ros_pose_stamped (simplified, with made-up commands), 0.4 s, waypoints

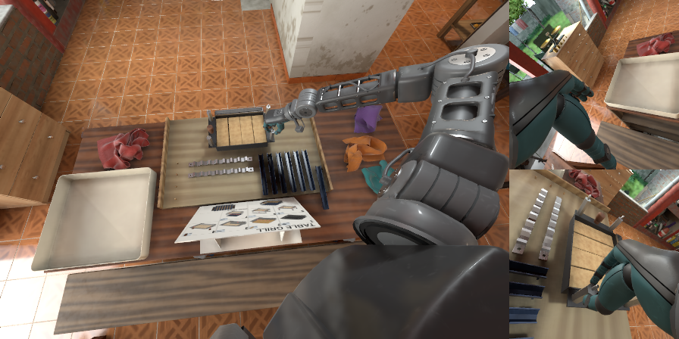R 432 -447 971, 0 -4 -100, 92 39 -1, 10, tips 16 29 124, 16 65 125, 6 45 63, -11 43 56. L 422 476 1323, 0 0 -100, -100 0 0, 96, tips 15 12 123, 21 -106 124, 4 -106 125, -13 -107 122. Base. Head -50 68. Camera 197 -44 1658, 24 -29 -93, -77 -64 0
right_pose: {position: {x: 0.4316, y: -0.4471, z: 0.9708}, orientation: {x: 0.553, y: 0.833, z: -0.017, w: 0.013}}
right_gripper: {position: 0.0102}
right_thumb: {thumb_x: 0.0159, thumb_y: 0.0294, thumb_z: 0.1238}
right_index: {index_x: 0.0160, index_y: 0.0646, index_z: 0.1251}
right_middle: {middle_x: 0.0064, middle_y: 0.0446, middle_z: 0.0630}
right_ring: {ring_x: -0.0107, ring_y: 0.0427, ring_z: 0.0560}
left_pose: {position: {x: 0.4219, y: 0.4764, z: 1.3226}, orientation: {x: 0.707, y: -0.707, z: 0.000, w: 0.000}}
left_gripper: {position: 0.0960}
left_thumb: {thumb_x: 0.0150, thumb_y: 0.0120, thumb_z: 0.1231}
left_index: {index_x: 0.0211, index_y: -0.1056, index_z: 0.1242}
left_middle: {middle_x: 0.0040, middle_y: -0.1062, middle_z: 0.1253}
left_ring: {ring_x: -0.0126, ring_y: -0.1069, ring_z: 0.1215}
base: {forward: 0.0000, left: 0.0000, turn_left: 0.000}
head: {pan: -0.874, tilt: 1.187}

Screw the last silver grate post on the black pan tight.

right_pose: {position: {x: 0.4304, y: -0.4475, z: 0.9702}, orientation: {x: 0.460, y: 0.888, z: -0.022, w: 0.008}}
right_gripper: {position: 0.0118}
right_thumb: {thumb_x: 0.0150, thumb_y: 0.0282, thumb_z: 0.1238}
right_index: {index_x: 0.0149, index_y: 0.0658, index_z: 0.1251}
right_middle: {middle_x: 0.0064, middle_y: 0.0441, middle_z: 0.0677}
right_ring: {ring_x: -0.0097, ring_y: 0.0402, ring_z: 0.0647}
